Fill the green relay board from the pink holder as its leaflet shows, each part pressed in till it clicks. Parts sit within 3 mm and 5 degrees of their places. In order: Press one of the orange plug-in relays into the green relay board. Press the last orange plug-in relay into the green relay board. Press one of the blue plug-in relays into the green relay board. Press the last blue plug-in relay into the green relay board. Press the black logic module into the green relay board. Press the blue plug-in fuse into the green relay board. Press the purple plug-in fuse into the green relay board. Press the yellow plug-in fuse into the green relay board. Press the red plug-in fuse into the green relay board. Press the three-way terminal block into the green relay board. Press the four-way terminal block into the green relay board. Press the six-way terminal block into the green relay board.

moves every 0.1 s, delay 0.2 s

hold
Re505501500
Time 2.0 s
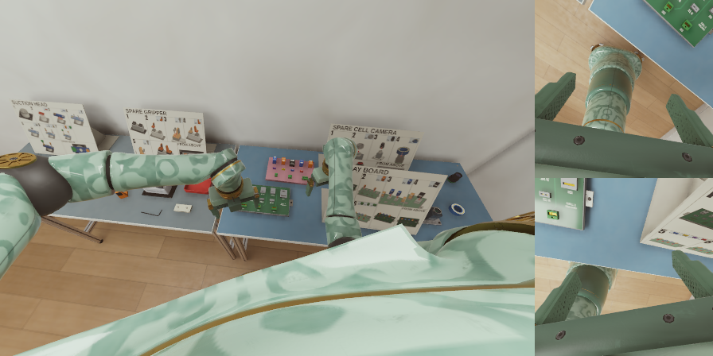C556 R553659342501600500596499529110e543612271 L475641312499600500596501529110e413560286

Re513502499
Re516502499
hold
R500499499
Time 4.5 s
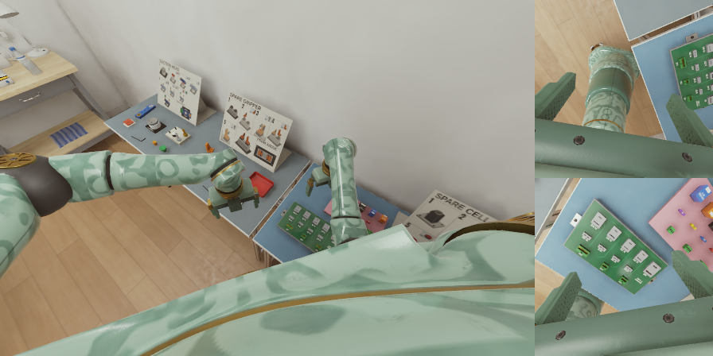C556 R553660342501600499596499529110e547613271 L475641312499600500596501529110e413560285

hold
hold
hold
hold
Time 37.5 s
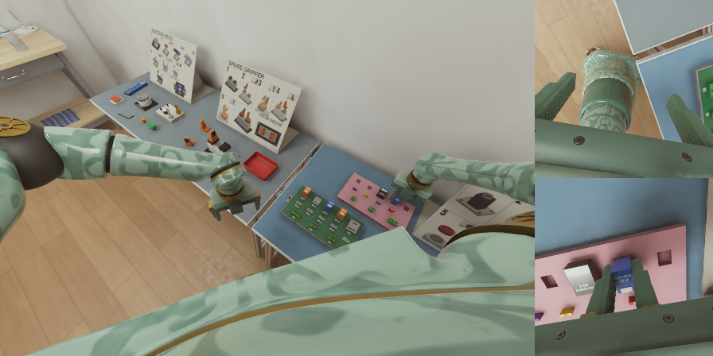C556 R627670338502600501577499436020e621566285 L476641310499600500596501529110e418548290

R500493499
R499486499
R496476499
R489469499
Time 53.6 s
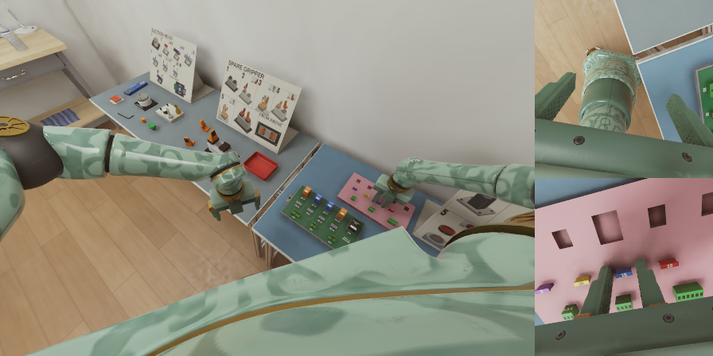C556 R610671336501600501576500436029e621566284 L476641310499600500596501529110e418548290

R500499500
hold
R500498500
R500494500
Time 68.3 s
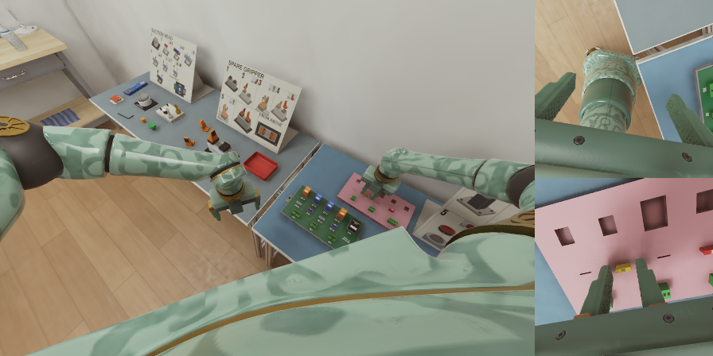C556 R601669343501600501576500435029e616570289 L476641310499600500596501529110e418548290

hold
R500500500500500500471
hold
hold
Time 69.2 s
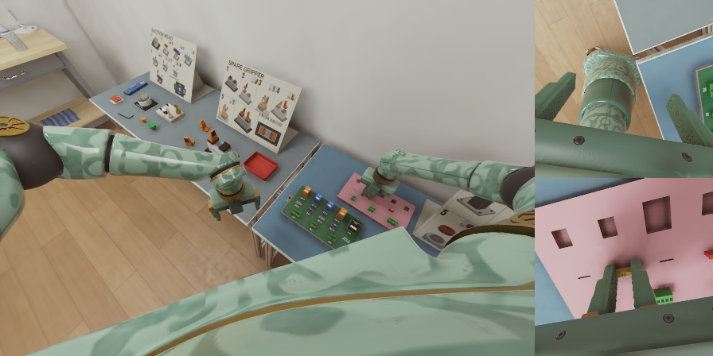C556 R601672344501600501576500436018e616571289 L476641310499600500596501529110e418548290

R488464494
R476464487
R464470481
R457479477499499500500
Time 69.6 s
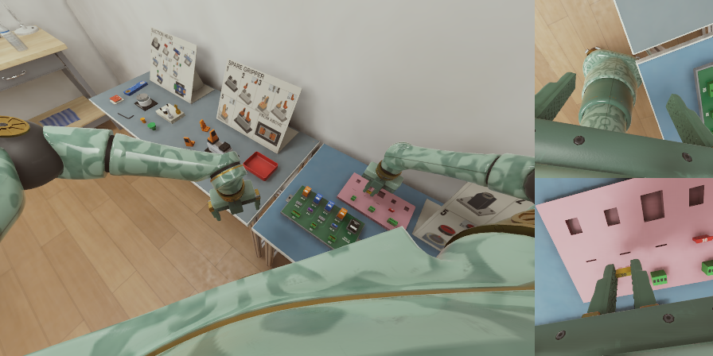C556 R598661343502600502576500436018e620564287 L476641310499600500596501529110e418548290

R453487475
R452495475
R452501475
R452508475500499501500
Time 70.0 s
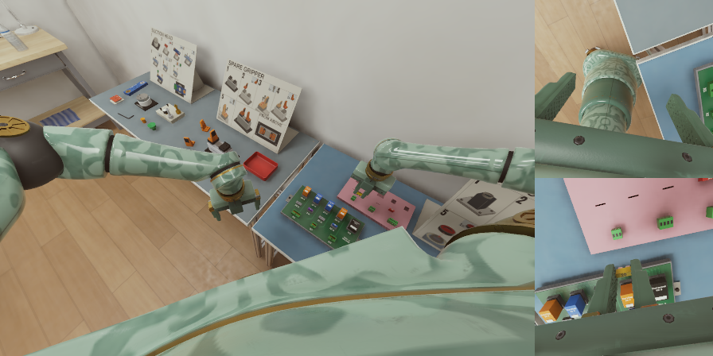C556 R580651334502600502577500436018e622560287 L476641310499600500596501529110e418548290

R454514477
R460521480500499500500
R468526484e480526505
R481523490
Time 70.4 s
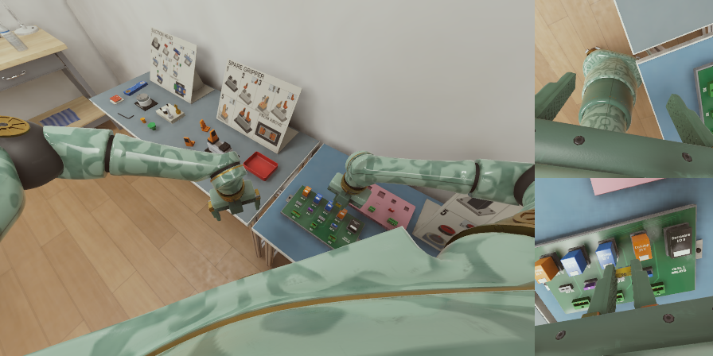C556 R560655324501600501577500437018e616570289 L476641310499600500596501529110e418548290

R492516496
R499508498
R500502499
hold
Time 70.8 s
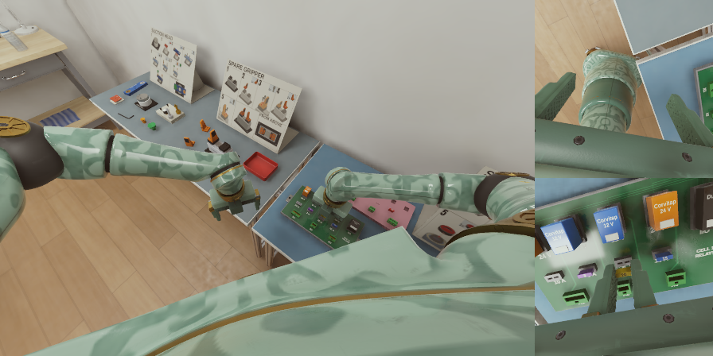C556 R551664319501600501578500437018e609579291 L476641310499600500596501529110e418548290

hold
R500502500
R500504501
R500504500500499500500
R500504500
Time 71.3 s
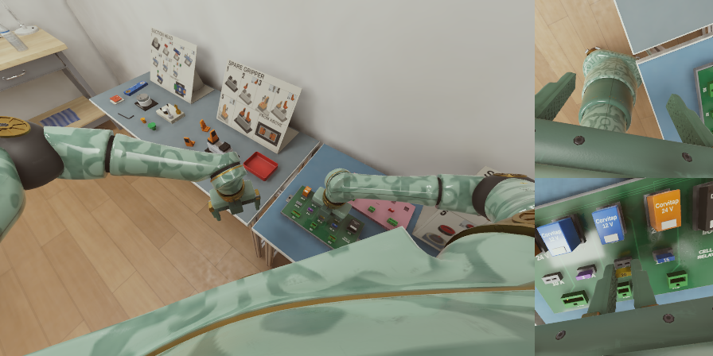C556 R551666319501600501578500437018e609580290 L476641310499600500596501529110e418548290

R500506499
R500507499
R500509499
R500509499
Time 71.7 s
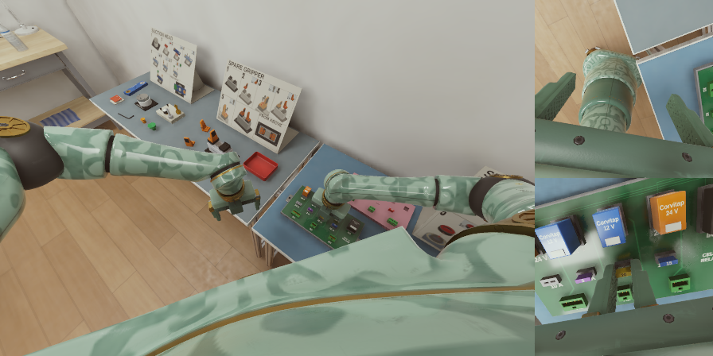C556 R551667319501600502578500438018e608580291 L476641310499600500596501529110e418548290

R500507499
R500505499
R500502499
R500500499
R500499499
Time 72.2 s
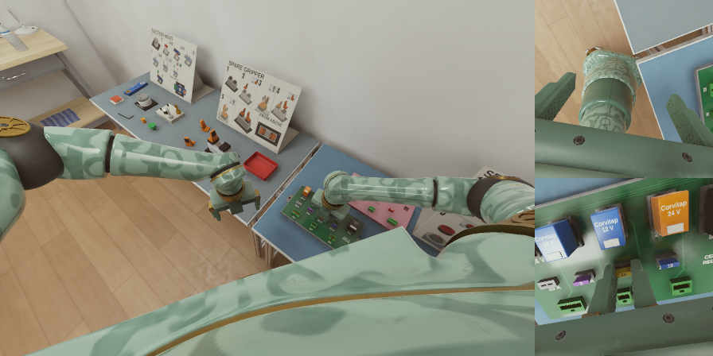C556 R551668320501600502578500438018e608581291 L476641311499600500596501529110e418548290

hold
hold
R500499499500500500511
hold
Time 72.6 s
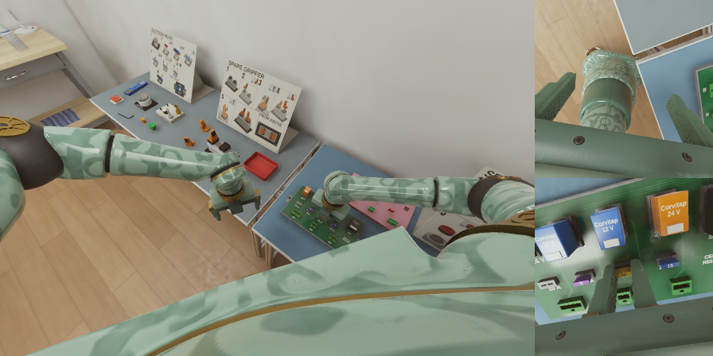C556 R551668319501600502578500438018e608581290 L476641310499600500596501529110e418548290

hold
hold
R500497501
R500491500
R504482500
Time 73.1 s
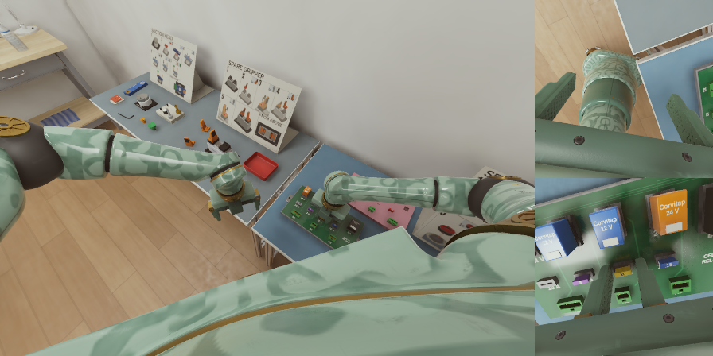C556 R551668319501600501578500438029e608581290 L476641310499600500596501529110e418548290

R512474501
R523476503
R537485504499501500500
R546493505
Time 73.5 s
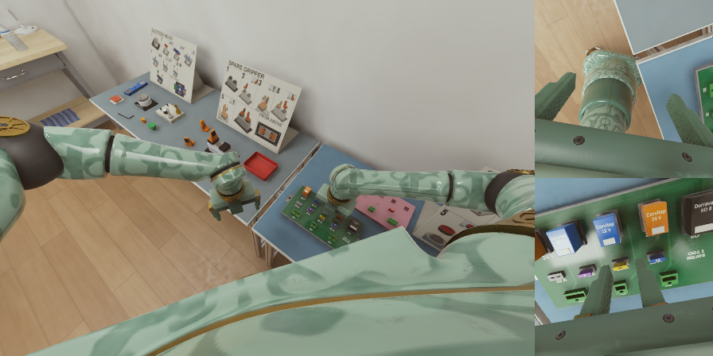C556 R554659320501600502578500438029e612576290 L476641310499600500596501529110e418548290

R550498506500501500500
R552500506
R552500506500501500500
R552501507
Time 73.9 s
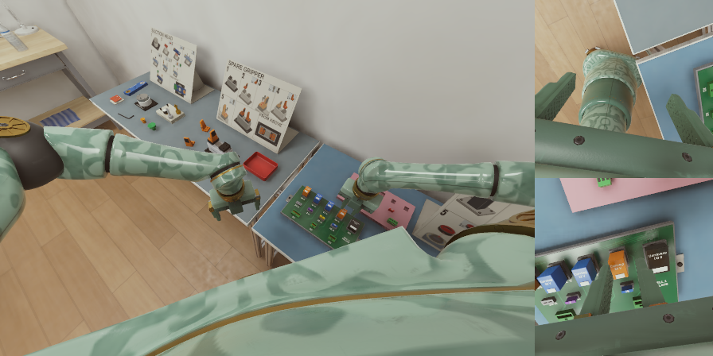C556 R574657322501600501578500437029e621564286 L476641310499600500596501529110e418548290

R552503507500501500500
R551505506
R551507506
R548511506
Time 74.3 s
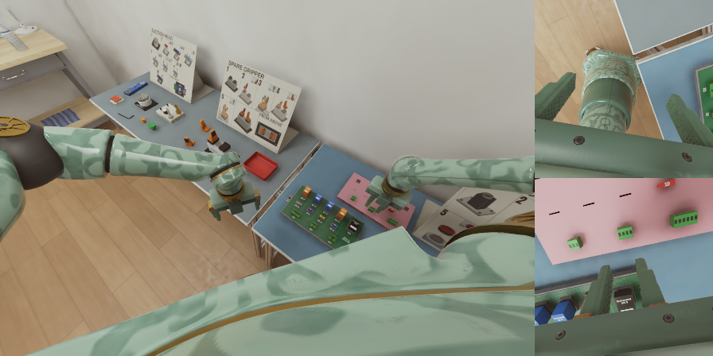C556 R597658325501600501577500436029e626554282 L476641310499600500596501529110e418548290

R541515505500501500500
R531516503
R517514501
R507510500
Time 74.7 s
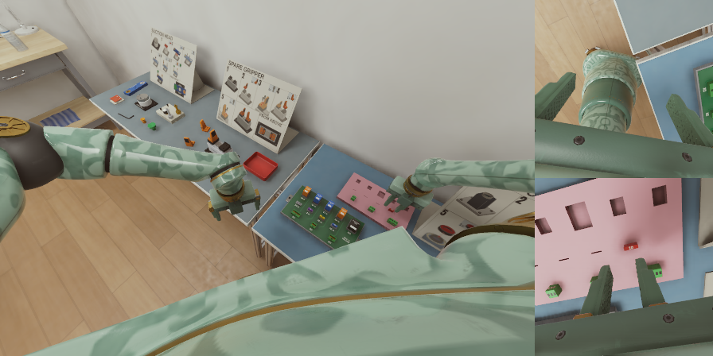C556 R616663327501600501576500435029e627553281 L476641310499600500596501529110e418548290

hold
R500500500
hold
hold
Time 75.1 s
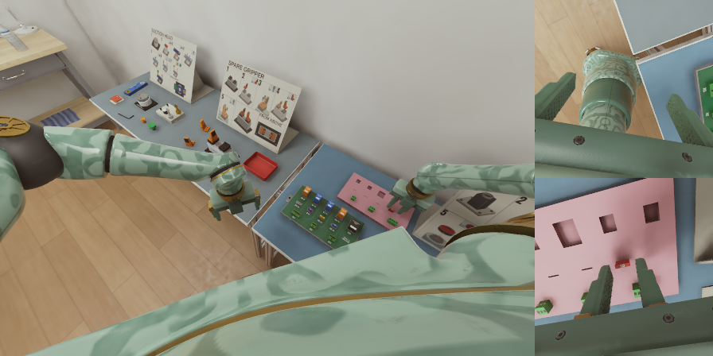C556 R620667327501600501576500435029e626556281 L476641310499600500596501529110e418548290

R500505500
R500510501
R499511500
R500508500
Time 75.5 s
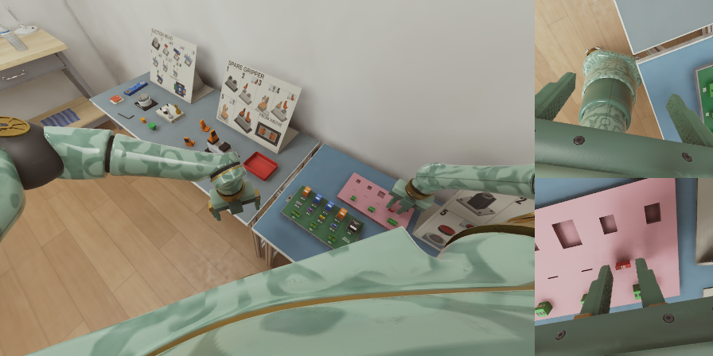C556 R620668328501600501576500435029e626557281 L476641310499600500596501529110e418548290

R500506500
R500503500500500499471
hold
hold
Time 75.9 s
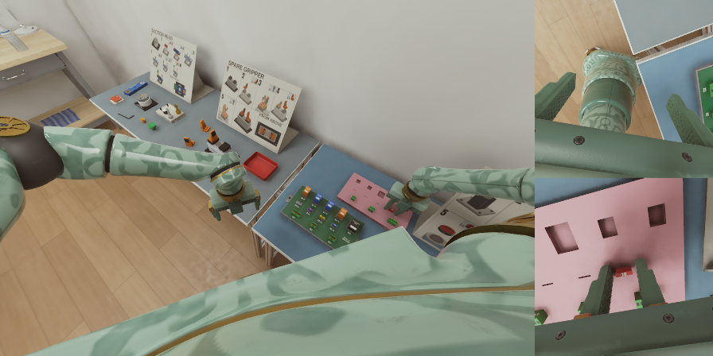C556 R620671328501600501576500435029e624561281 L476641310499600500596501529110e418548290

hold
R500498500
R500493500
R499487499
R495477499
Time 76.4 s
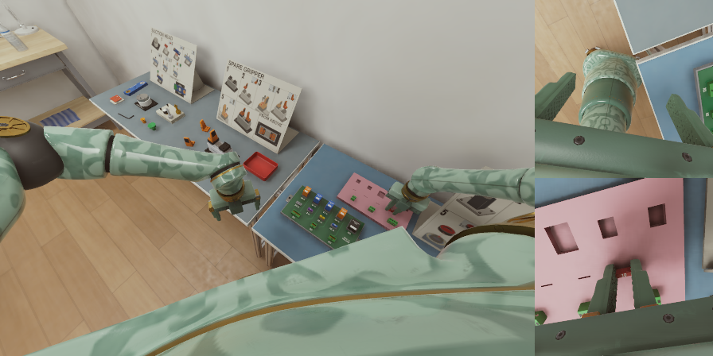C556 R620672328502600501576499435018e624561282 L476641310499600500596501529110e418548290

R488469500
R472468502
R455474503500499501500
R445484504
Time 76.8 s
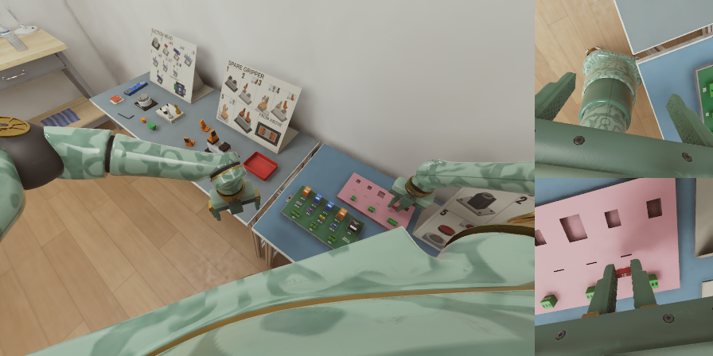C556 R618664328502600501576499435018e627553281 L476641310499600500596501529110e418548290

R440492505
R438497505
R438499504500499500500
R438499504e479529519
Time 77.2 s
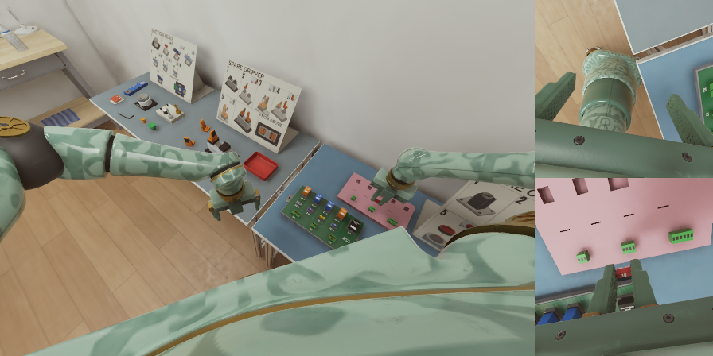C556 R599655329501600502577500436018e626554283 L476641310499600500596501529110e418548290

R437499504500499500500
R438499505
R438500504500499500500
R440504504
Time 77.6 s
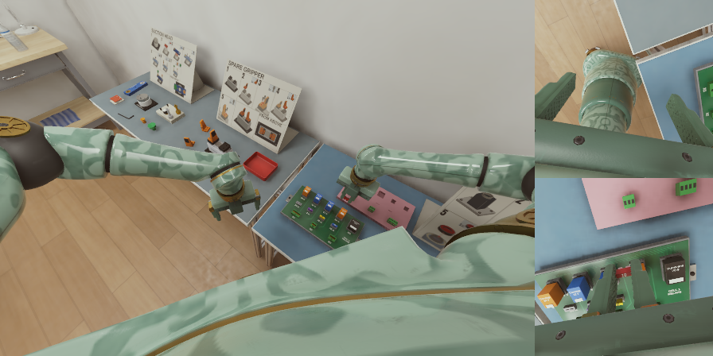C556 R568655332501600501577500437018e617567290 L476641310499600500596501529110e418548290

R442510504
R452516503
R464519502501499500500
R479518501
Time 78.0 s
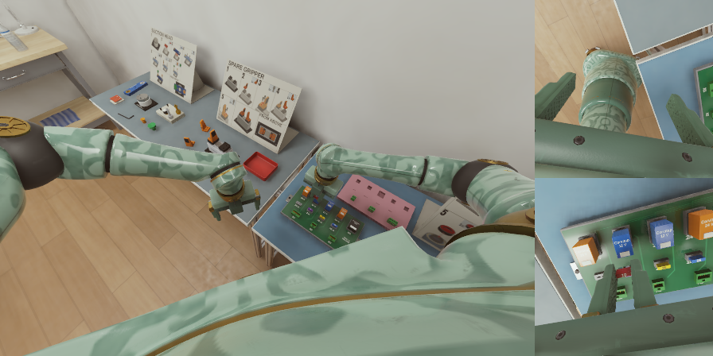C556 R542657334501600501578499437018e600580299 L476641310499600500596501529110e418548290

R492514500
R499507499
R500502499
hold
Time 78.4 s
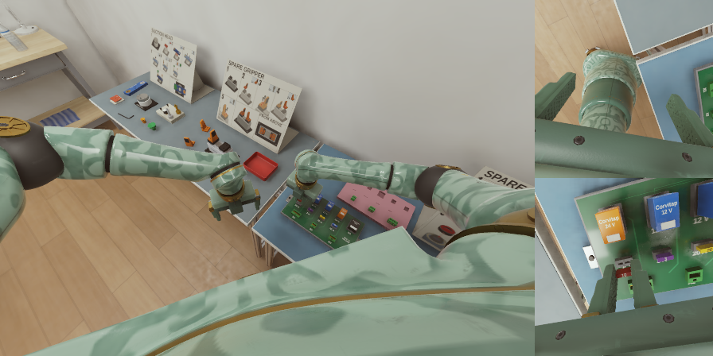C556 R531665335502600501578499438018e590587301 L476641310499600500596501529110e418548290

hold
R500502500500500501500
R500504500
R501504499
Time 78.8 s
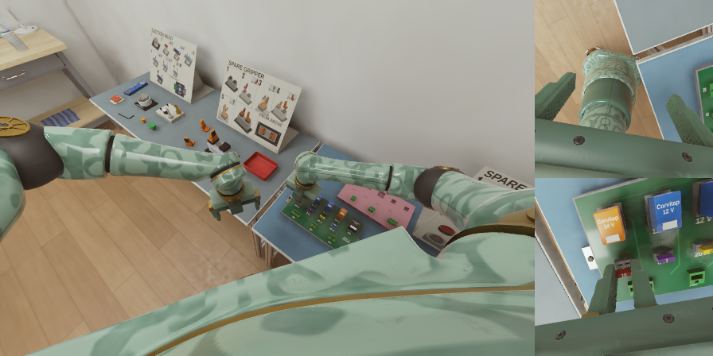C556 R531665335501600501578500438018e590587301 L476641310499600500596501529110e418548290

R500504499
R500506499
R500507499
R500508499
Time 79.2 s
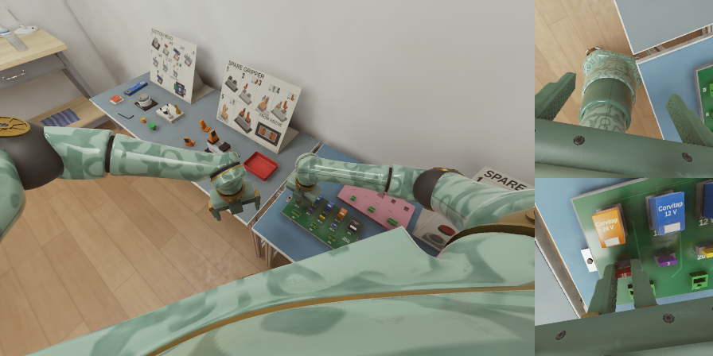C556 R531667335501600502578500438018e590588300 L476641310499600500596501529110e418548290

R500509499
hold
hold
R500502499
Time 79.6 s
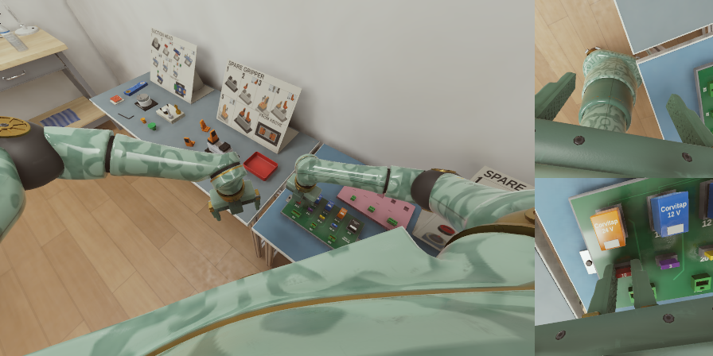C556 R531668335501600502578500438018e589589300 L476641311499600500596501529110e418548290

R500500499
R500499499
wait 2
R500499499500500500511
hold
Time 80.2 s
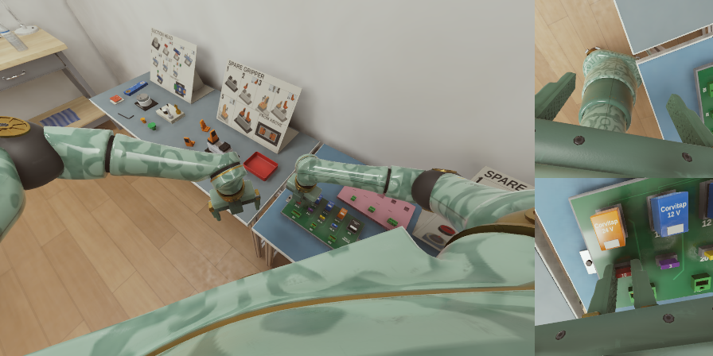C556 R531668335501600501578500438018e589588300 L476641310499600500596501529110e418548290

hold
hold
R500496500
R500491500
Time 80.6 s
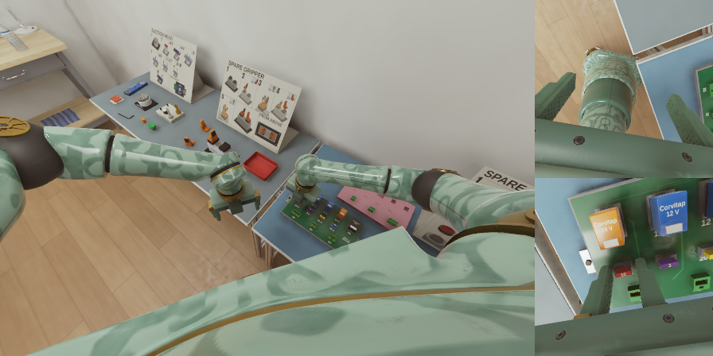C556 R531668335501600501578500438029e589588300 L476641310499600500596501529110e418548290

R502483500
R506476500
R517476502499500500496
R532484504
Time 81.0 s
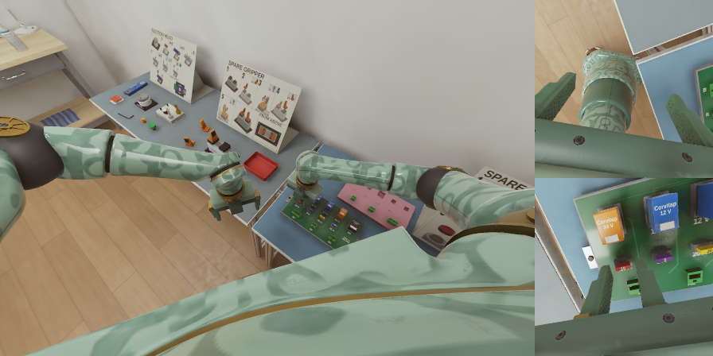C556 R532663335501600502578500438029e591587300 L476641310499600500596501529110e418548290

R544493505500501500500
R550498505
R551501505500501499500
R551504506
